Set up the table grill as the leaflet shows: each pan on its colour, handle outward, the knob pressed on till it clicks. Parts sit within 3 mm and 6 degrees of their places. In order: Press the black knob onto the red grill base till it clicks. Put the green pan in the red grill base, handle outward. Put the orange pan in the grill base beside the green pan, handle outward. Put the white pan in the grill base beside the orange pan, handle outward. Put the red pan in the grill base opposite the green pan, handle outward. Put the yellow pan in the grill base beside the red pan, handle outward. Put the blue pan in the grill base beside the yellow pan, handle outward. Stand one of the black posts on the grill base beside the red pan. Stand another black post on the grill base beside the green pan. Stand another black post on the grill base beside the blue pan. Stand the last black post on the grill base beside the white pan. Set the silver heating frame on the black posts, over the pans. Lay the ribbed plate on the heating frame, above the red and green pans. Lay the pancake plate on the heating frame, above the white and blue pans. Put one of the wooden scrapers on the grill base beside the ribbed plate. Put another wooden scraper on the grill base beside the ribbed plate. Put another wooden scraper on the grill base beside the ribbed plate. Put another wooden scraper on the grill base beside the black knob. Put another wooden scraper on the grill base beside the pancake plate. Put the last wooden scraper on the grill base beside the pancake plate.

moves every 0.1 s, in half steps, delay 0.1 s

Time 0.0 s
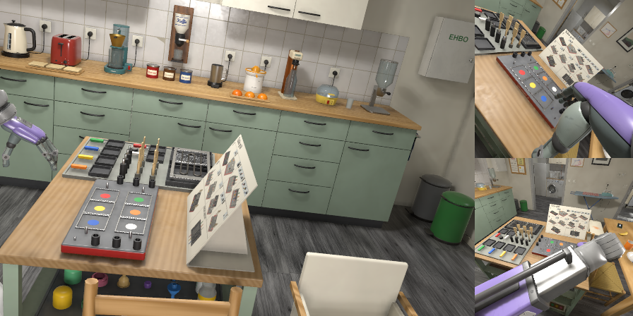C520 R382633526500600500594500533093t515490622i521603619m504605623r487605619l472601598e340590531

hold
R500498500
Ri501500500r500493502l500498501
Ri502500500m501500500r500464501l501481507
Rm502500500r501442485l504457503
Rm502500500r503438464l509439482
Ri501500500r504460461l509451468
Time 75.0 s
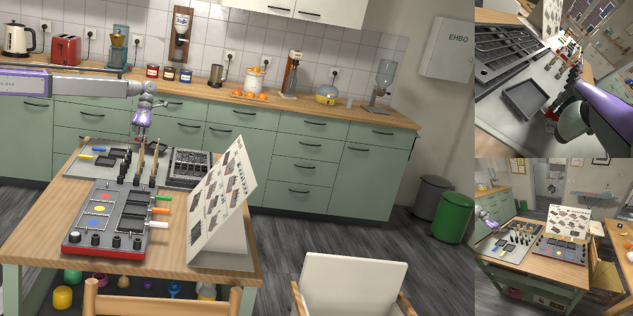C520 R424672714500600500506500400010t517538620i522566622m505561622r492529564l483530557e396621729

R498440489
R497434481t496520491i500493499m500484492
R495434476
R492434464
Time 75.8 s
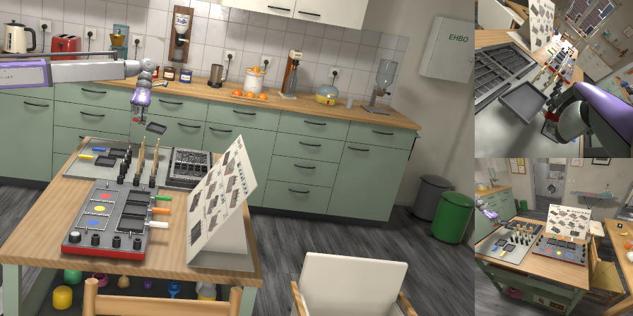C520 R422646702500600500507500400011t515537621i523565622m504561622r492529564l483530557e394599718

R483464398500500497500
R482478391
R480486390
R480492390499500498500
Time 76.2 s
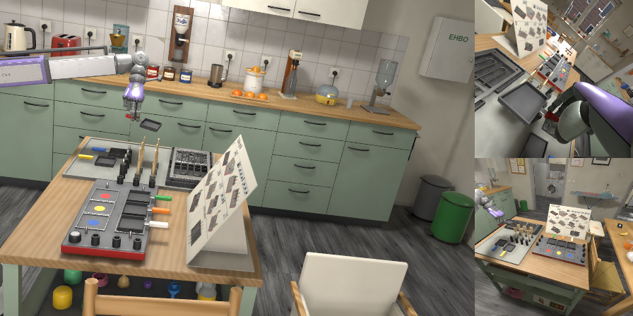C520 R419638681501600501507501400011t514537621i523565622m504561622r492529564l483530557e389593700

R480496392
R480498392499500498500
R480498390
R480498390499500498500
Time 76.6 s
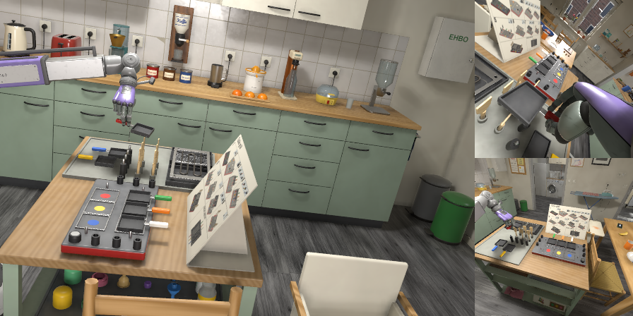C520 R415638658502600501507501400011t514537621i523565622m504561622r492529564l483530557e384593680

R479498391499500496500
R480498392
R480498392
R482498391499500498500
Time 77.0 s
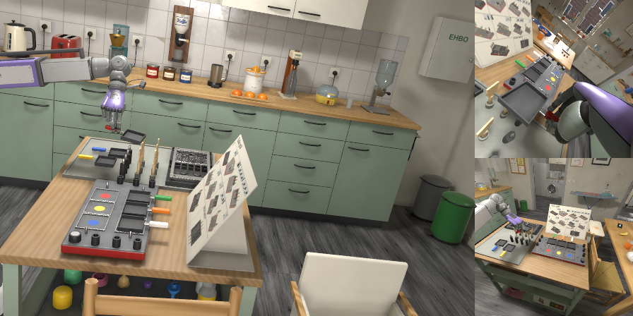C520 R411638634504600501507501400011t514537621i523565622m504561622r492529564l483530557e379593660

R480500392
R480508392
R482516394499500498500
R482526394
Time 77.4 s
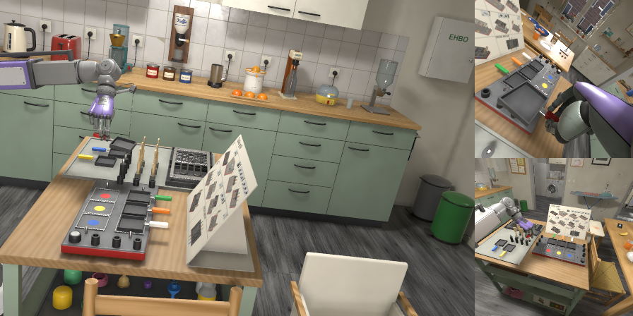C520 R407639611504600501507501400011t514537621i523565622m504561622r492529564l483530557e375594640

R483536401497500497500m501483491
R484548415
R485558428
R489562448500500497500
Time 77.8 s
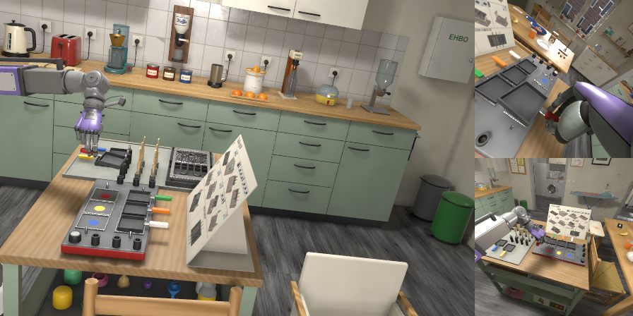C520 R404647590505600501508500400011t514537621i523564622m505561622r492529564l483530557e372601623

R494564466
R496562480
R497558487
R498550494
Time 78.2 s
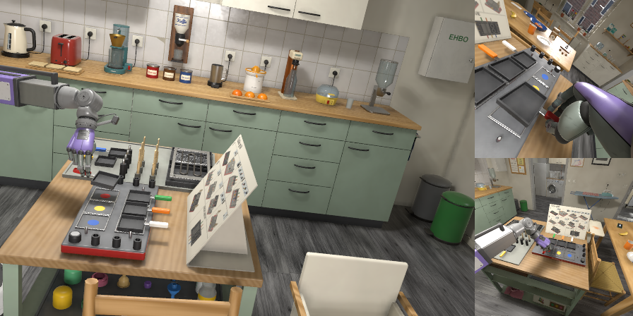C520 R403660582506600501508501400011t514537621i523564622m505561622r492529564l483530557e370612616

R499540498
R497522500
hold
hold
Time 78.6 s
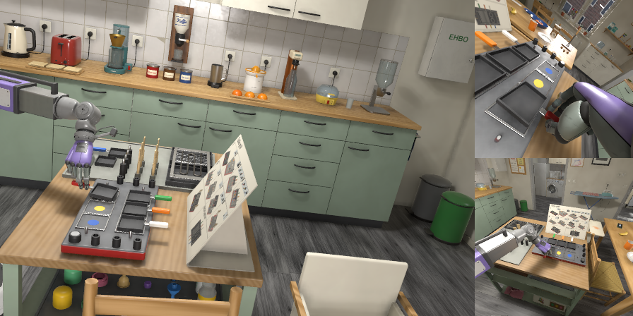C520 R402669580506600501508500400011t514537621i523564622m505561622r492529564l483530557e370620615

hold
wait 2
R500498503
Rt500521490
hold
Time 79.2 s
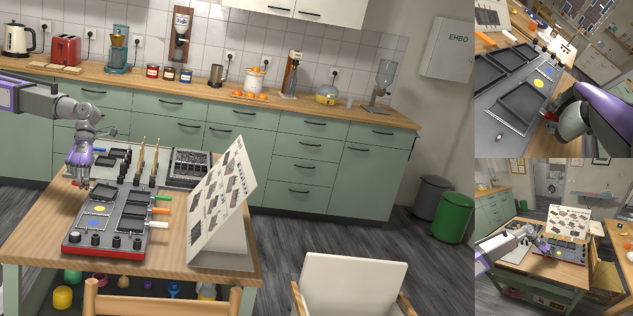C520 R403669581506600501508500400011t514537621i523564622m505561622r492529564l483530557e370620615

hold
R500502503495488491500
R498506504491476487500
R497510503494482490500
R498514501498494494500
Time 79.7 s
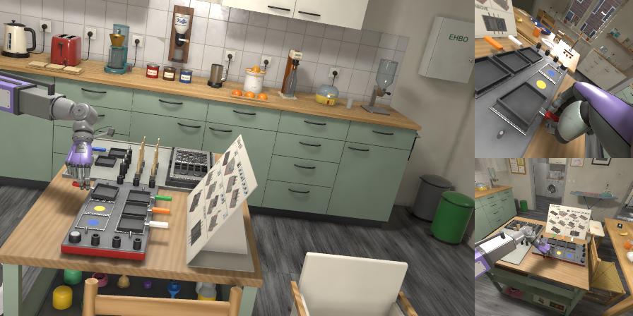C520 R403670581511599498516496401011t515537621i523564622m505561622r492529564l483530557e365621616

R500512500
R498508501
hold
R498502501
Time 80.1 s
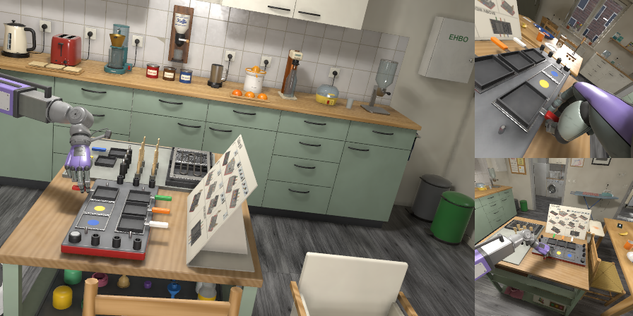C520 R403673581513599497519495402011t515537621i523564622m505561622r492529564l483530557e363624617

hold
hold
hold
Rt500510496i499497499m500491496r500500499
Rt499500500i500499500m500499500r500500499l500500499
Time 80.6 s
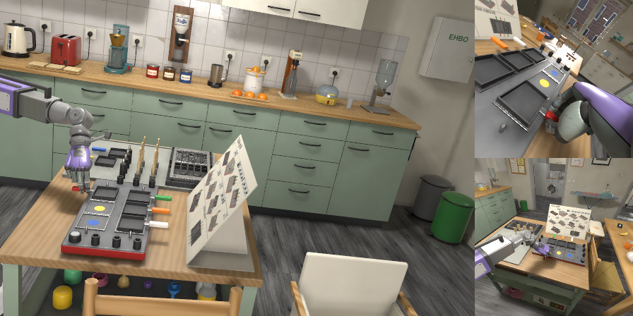C520 R403673581513599497518495402011t515537621i523564622m505561622r492529564l483530557e363624617

R499498498t500499500i500501500m500501500r499500500l500500499
Rr499500500l500500501
Rt500500499i500502500m500501499r500500501l500500501
Rt500500499r501500500
